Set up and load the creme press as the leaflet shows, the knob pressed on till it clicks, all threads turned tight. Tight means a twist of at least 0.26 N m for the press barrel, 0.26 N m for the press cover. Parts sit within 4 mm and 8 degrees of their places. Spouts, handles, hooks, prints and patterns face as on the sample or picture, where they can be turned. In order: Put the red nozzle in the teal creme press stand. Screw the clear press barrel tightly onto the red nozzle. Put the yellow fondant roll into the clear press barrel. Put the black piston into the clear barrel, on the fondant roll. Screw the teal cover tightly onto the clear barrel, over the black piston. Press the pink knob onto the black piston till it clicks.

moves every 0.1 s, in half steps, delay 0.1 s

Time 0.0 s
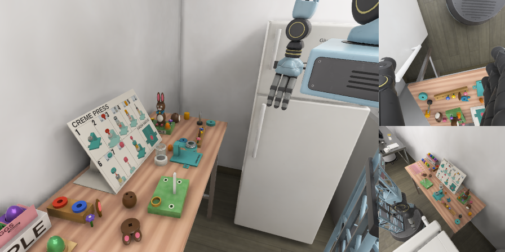C527 R605576482500600500444500417152t500408676i530590678m500590678r470590678e612393467

hold
Rt500503500i500497500m500497500r500497500
Rt500507500i500493500m500493500r500493500
Rt500510500i500490500m500490500r500490500
Rt500510499i500490499m500490499r500490499
Rt500509499i500490499m500490499r500490499
Rt500508500i500490500m500490500r500490500
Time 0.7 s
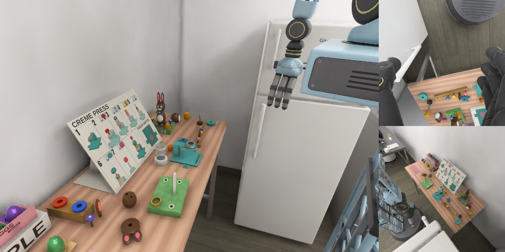C527 R605576482500600500444500417135t500419676i530578678m500578678r470578678e612393467

Rt500507500i500490500m500490500r500490500
Rt500507500i500489500m500489500r500489500
Rt500507500i500489500m500489500r500489500
R499500502500502500500t500507499i500489500m500489500r500489500
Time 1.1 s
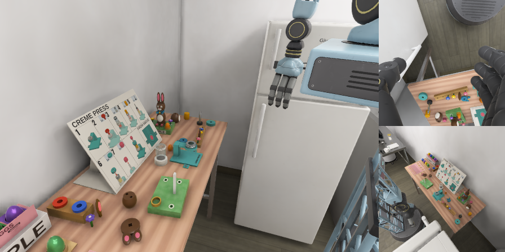C527 R605576482500600500444500417114t500428676i530565678m500565678r470565678e612393467

R496500502t500508499i500488500m500488500r500488500
R493500502500502500500t500509499i500488500m500488500r500488500
R492500504501504498500t500509500i500488500m500488500r500488500
R490500507t500510500i500489500m500489500r500489500
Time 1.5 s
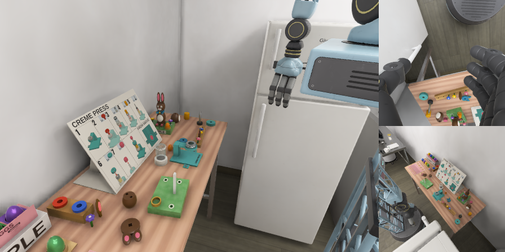C527 R604576482500600500443500418091t500436676i530551678m500551678r470551678e611393467

R487502508501504498500t500511500i500495500m500495500r500495500
R484502508500506497500t500511500i500496500m500496500r500496500
R483502510500508497500t500510500
R477500511501508498500t500505500i500499500m500499500r500499500
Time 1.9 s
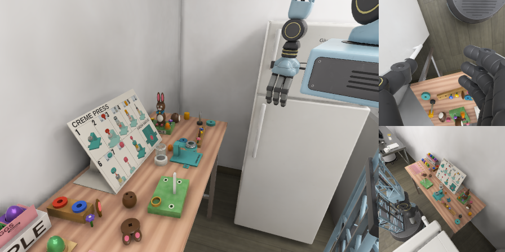C527 R601576484502600500439501420072t500448676i530543678m500543678r470543678e607393468

R476500512501510498500t500506500i500496500m500496500r500496500
R473500513501510498500t500501500i500499500m500499500r500499500
R472502514501510498500t500503500e480504503
R469502515501512498500t500506500i500498500m500498500r500498500e478506503
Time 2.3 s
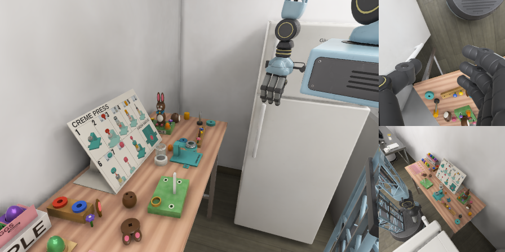C527 R597577486503600501434502425065t500453676i530541678m500541678r470541678e603394468

R465502514502514497500t500513498i500494499m500494499r500494499e472504502
R462502514502514497500t500501500i500501500m500501500r500501500e466504500
R458502514502514497500t500499500e463504500
R457500515502514497500t500496501e461504499
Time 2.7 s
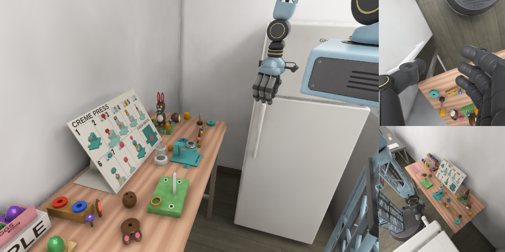C527 R589577490505600502427505432056t500459675i530539678m500539678r470539678e596395468

R453500513502516497500
R449502512504516498500
R447502511504516498500
R443502510504518498500e460506498
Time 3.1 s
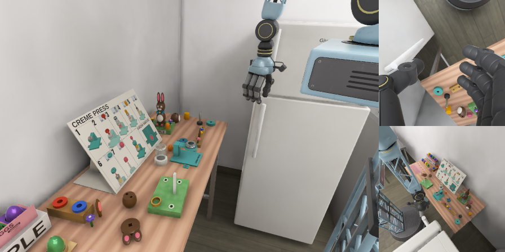C527 R580577492507600503420508440062t500457676i530542678m500542678r470542678e587396468

R440500508504518498500e461508496
R437500508504518498500e456506493
R435500504504520498500e451508489
R430500501503522500500e448508487
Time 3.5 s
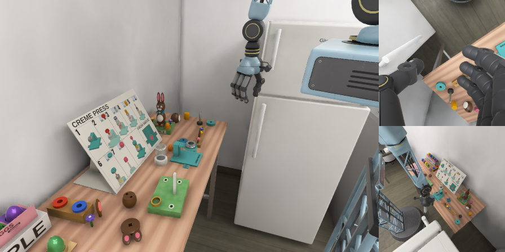C527 R567578494510599504413510452062t500457676i530542678m500542678r470542678e578398466

R428500500504522501500e446508485
R426500500506522499500e447508484
R424498496506522499500e446508483
R421498492506524499500e445508480
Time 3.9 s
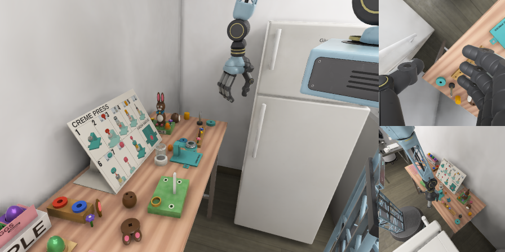C527 R552578495511599506406512467062t500457676i530542678m500542678r470542678e567399463

R418498490506524502500e445506477
R416498486506524502500e446508473
R414496482506526502500e445506470
R413496476506526502500e445508470
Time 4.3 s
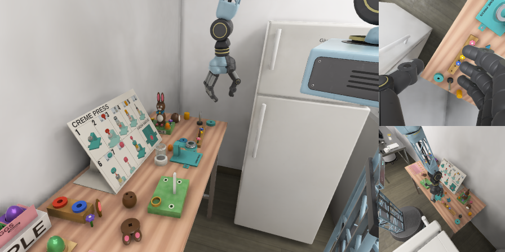C527 R535577492512599508402513484062t500457676i530542678m500542678r470542678e555401458

R414496472506526502500e446508468
R412498468506526502500e446508465
R413498463506526502500e449510465
R411496459505524504500
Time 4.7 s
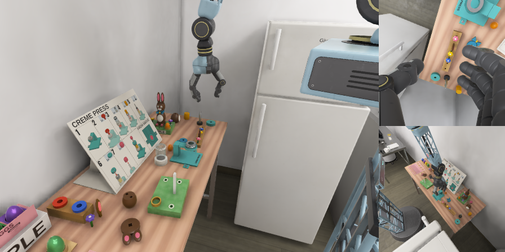C527 R517577487513599510401512504062t500457676i530542678m500542678r470542678e544403451

R413494453505524504500
R412494451505526504500
R413494446505528504500e453508456
R412492448505530506500e459506455
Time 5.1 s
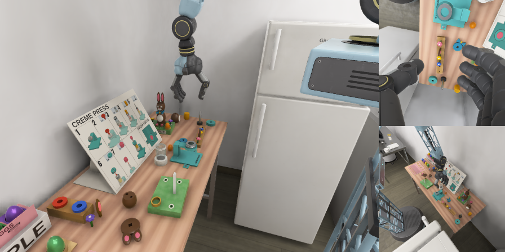C527 R499576477513599511403510523062t500457676i530542678m500542678r470542678e534404442

R412488448507532508500e461504452
R411484445506536509500e462502450
R409482441506536509500e465502450
R413484439505536511500
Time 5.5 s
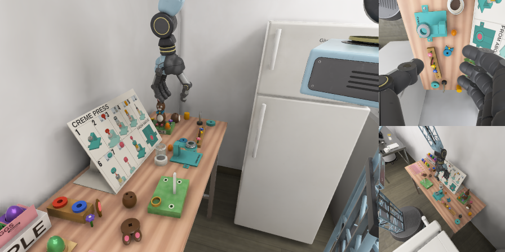C527 R481573466510599512411504546062t500457676i530542678m500542678r470542678e526405432

R416484436505536511500
R420480434503536510500e472500447
R423480429503534510500e475502449
R424482427502532511500e478502449
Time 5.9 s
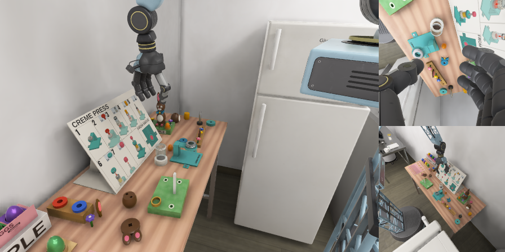C527 R463569453507599513426497567062t500457676i530542678m500542678r470542678e519406421

R428482422500532510500e477502446
R432480420500532510500e481500449
R435480420499532509500
R440482419499530509500
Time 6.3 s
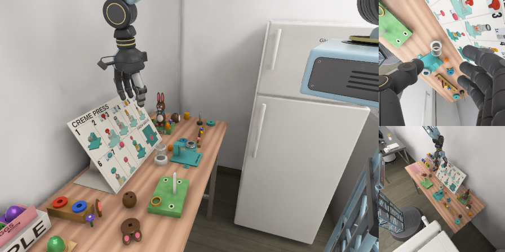C527 R449565437503599512444492583062t500457676i530542678m500542678r470542678e515406410

R443480419499530509500
R447482417499528509500e488502452
R449480418497526508500
R455482420495526506500
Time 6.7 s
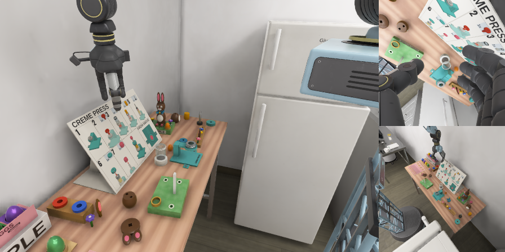C527 R437562420500599511463490592062t500457676i530542678m500542678r470542678e512407399

R458482422495526506500
R462484420495524506500
R465484422495522506500e496500462
R470484426496520505500e496500465
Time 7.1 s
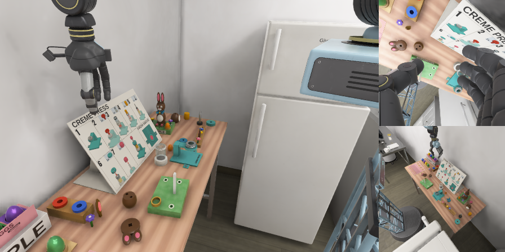C527 R428558404498600508481492598062t500457676i530542678m500542678r470542678e510407390

R472484430496520505500e498500466
R474484431496520505500
R478486435495518504500
R480486439495516504500
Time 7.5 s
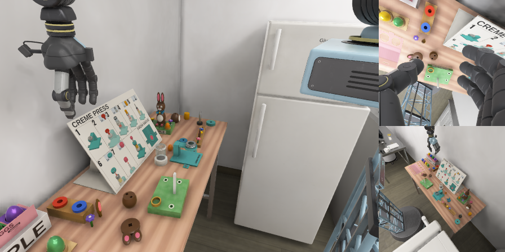C527 R422555389496600506496494600062t500457676i530542678m500542678r470542678e510407383

R483488445495516504500
R484486451498514503500
R484486461498514503500
R484484468496514505500
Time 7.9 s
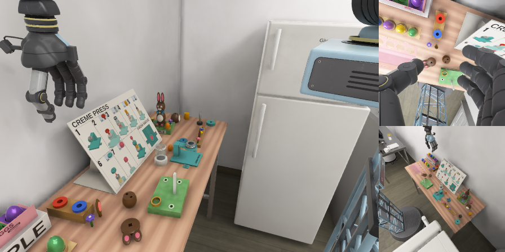C527 R418552378494600504507496600062t500457676i530542678m500542678r470542678e510407376

R487486478496514505500e502496497
R487486483498512503500
R489486487498510503500
R491488491498508503500
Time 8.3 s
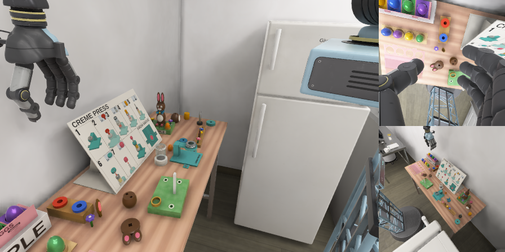C527 R415549374492600503516498599062t500457676i530542678m500542678r470542678e510407375

R494492495
R495494496499504502500
hold
hold
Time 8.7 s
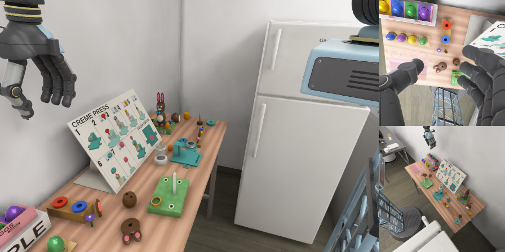C527 R414548372490600502520500598062t500457676i530542678m500542678r470542678e510406375

hold
hold
hold
B508500500
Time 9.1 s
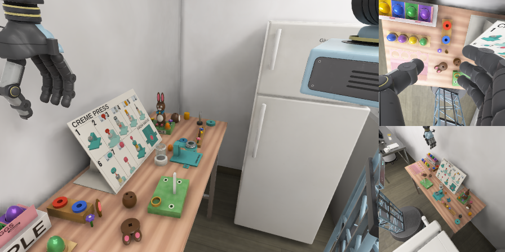C527 R414548372490600502520500598062t500457676i530542678m500542678r470542678e510406375

B522500500
B536500500
B540500500
B533500500
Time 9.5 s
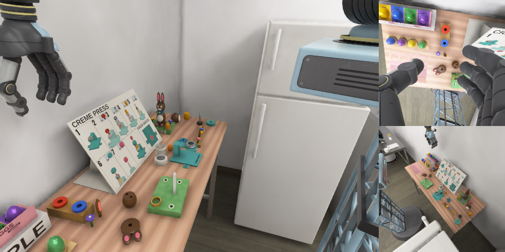C527 R406548378490599502520500598062t500457676i530542678m500542678r470542678e500406381

B518500500
hold
hold
hold
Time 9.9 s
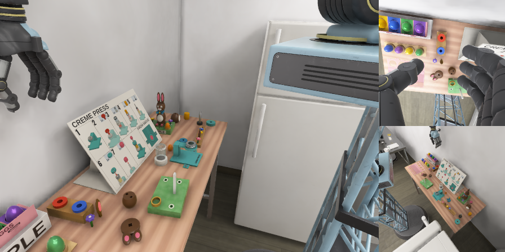C527 R400548381490600502520500598062t500457676i530542678m500542678r470542678e497406384

hold
hold
hold
hold
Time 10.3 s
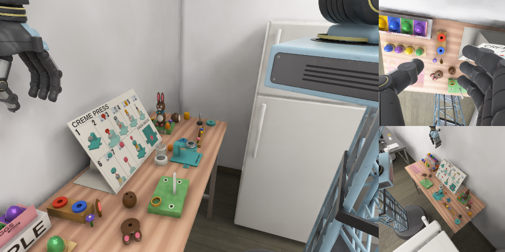C527 R400548382490600502520500598062t500457676i530542678m500542678r470542678e497406384

hold
hold
R500502500
R500510500e500510500
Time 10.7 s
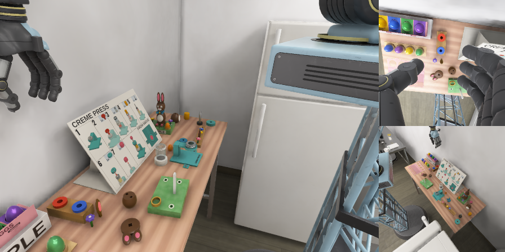C527 R400548382490600502520500598062t500457676i530542678m500542678r470542678e497407384

R500520500e500520500
R502530501e502530501
R502536501e502536501
R502544501e500544500
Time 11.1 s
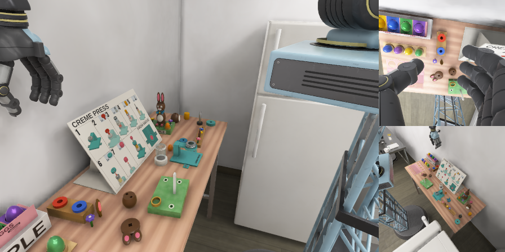C527 R400553382490600502520500598062t500457676i530542678m500542678r470542678e497412384

R500550500e498548499
R500554500e496550499
R500548500e498546499
R502542501e500544500
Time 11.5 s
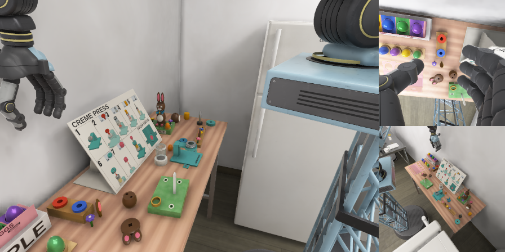C527 R400563382490600502520500598062t500457676i530542678m500542678r470542678e496422384

R502544501e500544500
R500544500e500544500
R500544500e500544500
R500544500e500544500
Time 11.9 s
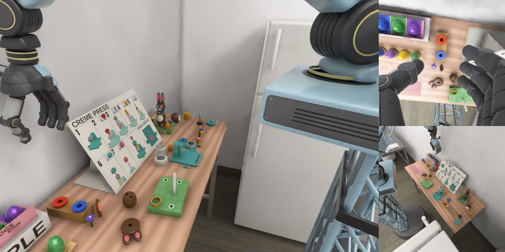C527 R400572382490599502520500598062t500457676i530542678m500542678r470542678e496431384

R502542501e500544500
R500544500e500544500
R500542500e500544500
R500542500e500542500
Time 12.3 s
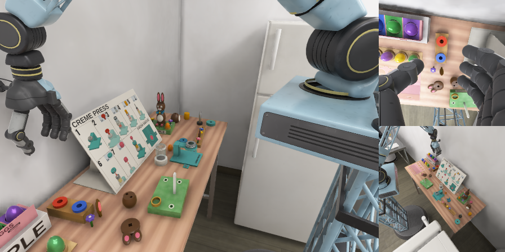C527 R400581382490600502520500598062t500457676i530542678m500542678r470542678e496440384

R502540501e502540501
R502542501e500542500
R502542501e500542500
R500540500e500542500
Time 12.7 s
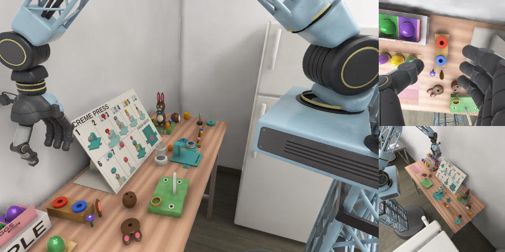C527 R400590382490600502520500598062t500457676i530542678m500542678r470542678e496449384

R500542500e500542500
R500542500e500542500
R500540500e500540500
R500538500e500540500
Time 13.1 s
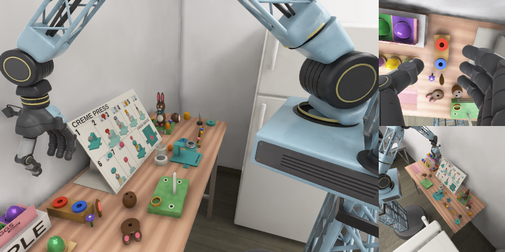C527 R400599382490599502520500598062t500457676i530542678m500542678r470542678e496458384

R502540501e500540500
R502542501e500542500
R500542500e500542500
R500538500e503540500
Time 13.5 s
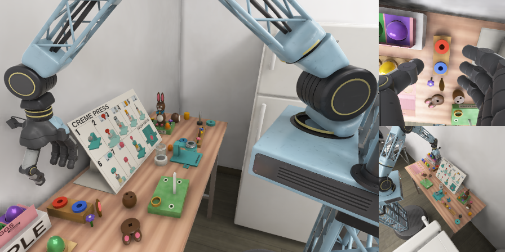C527 R400607382490600502520500598062t500457676i530542678m500542678r470542678e496466384

R500540500e500542500
R502540501e500542500
R500542500e500542500
R500536500e503540500
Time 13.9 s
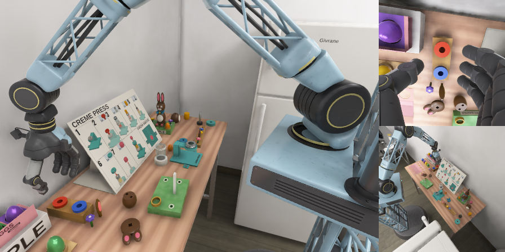C527 R400615382490600502520500598062t500457676i530542678m500542678r470542678e496475384

R500530500e504536501
R500520500e504526501
R502512501
hold
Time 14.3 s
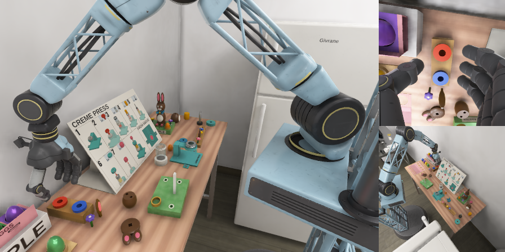C527 R400621382490600502520500598062t500457676i530542678m500542678r470542678e497480384

R500500500
R500500500
hold
hold
R496518502t500503500i500497500m500497500r500497500
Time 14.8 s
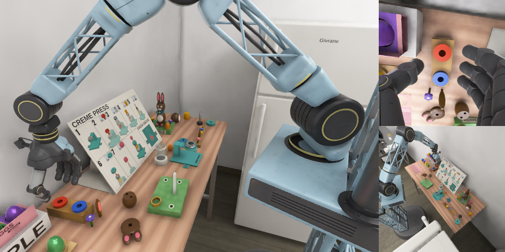C527 R400621382490600502520500598062t500457676i530542678m500542678r470542678e497480384

R492538504i500499500m500499500r500499500
R494552505t500511498i500494499m500494499r500494499
R496552505t500502500i500498500m500498500r500498500
R499542502t500506499i500496500m500496500r500496500
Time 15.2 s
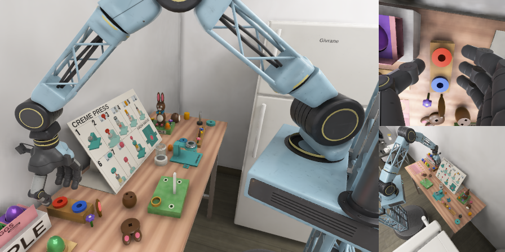C527 R399629382491600502520500598053t500462675i530538678m500538678r470538678e493485384

R500532500t500497501i500500501m500500501r500500501
R500524500
R502518501i500501500m500501500r500501500
R500512500
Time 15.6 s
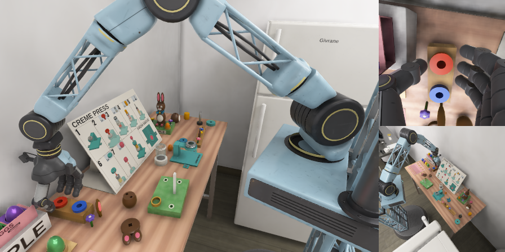C527 R399635382490600502520500598053t500461676i530538678m500538678r470538678e490489384

hold
hold
Rt500498500m500491500
Rt500514500
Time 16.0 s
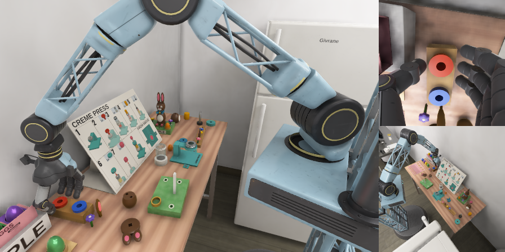C527 R399636383490600502520500598052t500461676i530538678m500536678r470538678e490489384

hold
Rt500513499
Rm500494499
Rm500490499
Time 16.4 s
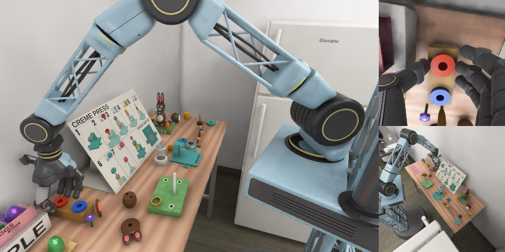C527 R399636382490599502520500598040t500469677i530538678m500532679r470538678e490489384

Rt500506499m500486498
Rm500484497
Rm500482495
Rm500483495
Rm500484495
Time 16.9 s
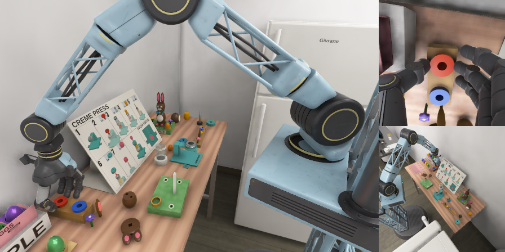C527 R399636382490599502520500598039t500468677i530538678m500530679r470538678e490489384

hold
R500500500
R500490500
R500476500
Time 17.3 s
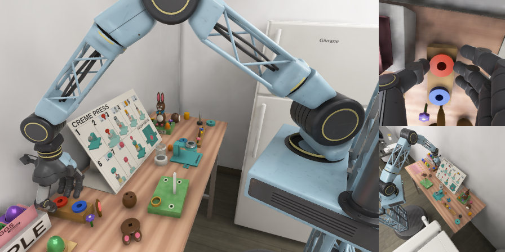C527 R399636383490600502520500598038t500468677i530538678m500529679r470538678e490489384

R500456500m500486495
R504440501500498500500
R518422503500490500500
R538412506500482500500
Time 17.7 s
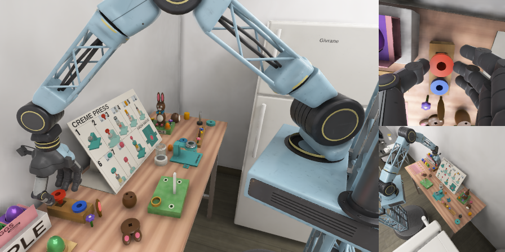C527 R400624383490599502518500598038t500467677i530538678m500529678r470538678e496481385

R563418512500468500500
R584434517500456500500
R597452524500446497500
R602462527500440497500e570438566
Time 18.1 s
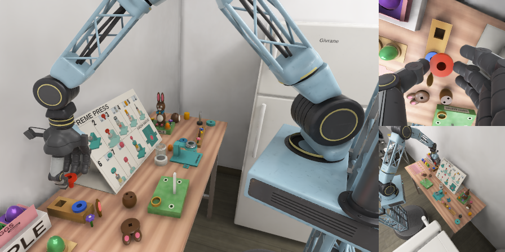C527 R416610386489599499489499599038t500467677i530538678m500529678r470538678e510465392

R604474531500436497500
R603480538498436499500
R603484543500436497500
R601486544500436497500
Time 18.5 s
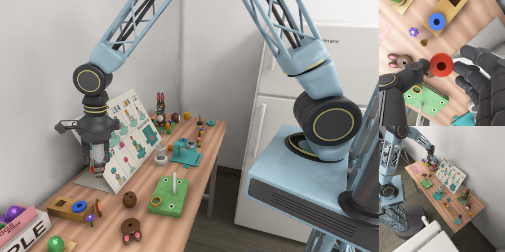C527 R437605392490599495446499584038t500467677i530538678m500529678r470538678e525455405

R598490549500438497500
R594490554498440499500
R589490558498442499500
R584488559498442499500
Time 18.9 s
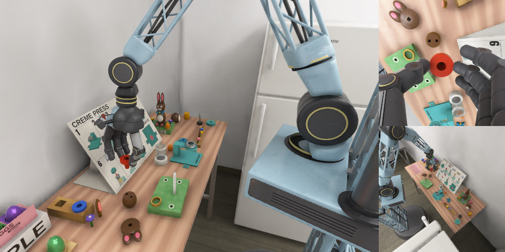C527 R457603403493599492416499554038t500467677i530538678m500529678r470538678e538448416

R578490559501442498500
R574490562501444498500
R573490566500448497500
R573488573498452499500
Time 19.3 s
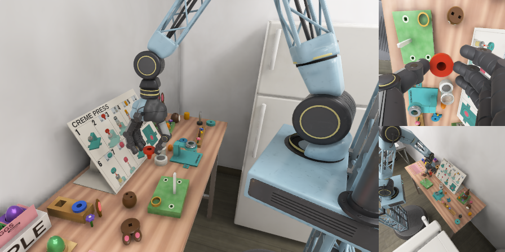C527 R472601415497599490401499517038t500467677i530538678m500529678r470538678e550445423

R572488578498460499500
R570488584500472500500
R568490587501484498500e555490520
R564488592
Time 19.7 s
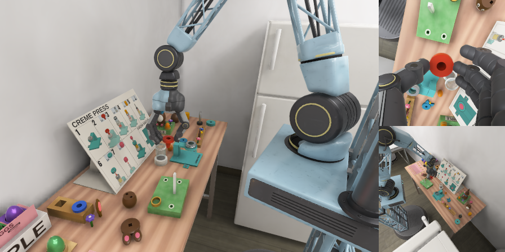C527 R487598432499599489400498495038t500467677i530538678m500529678r470538678e563442428

R560490594
R558492594
R554498596
R550502598
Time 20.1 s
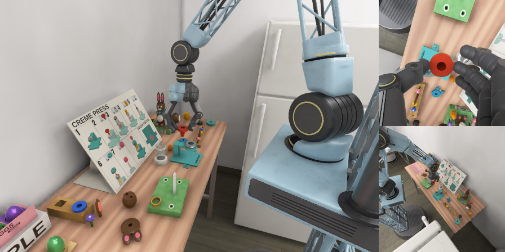C527 R499597451499599489400499494038t500467677i530538678m500529678r470538678e571441431

R541508590
R527516564
R514518538
R505512516
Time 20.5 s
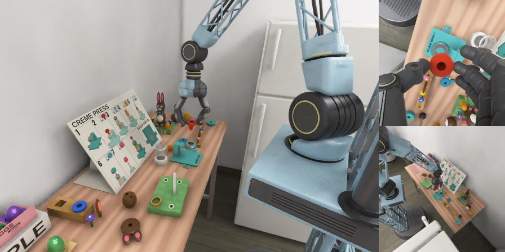C527 R506600465499599489400499494038t500467677i530538678m500529678r470538678e573443438

hold
hold
R500520497501498498500
R498544496501498496500
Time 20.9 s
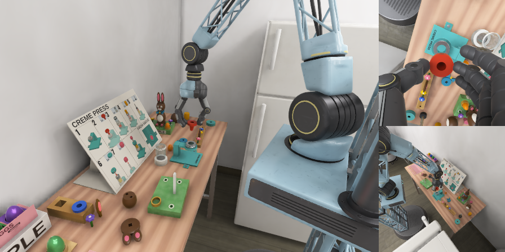C527 R506601466500599490400499494038t500467677i530538678m500529678r470538678e572444439

R498566496499500494500
R496572495501500496500
R499566494
R500554497501500498500
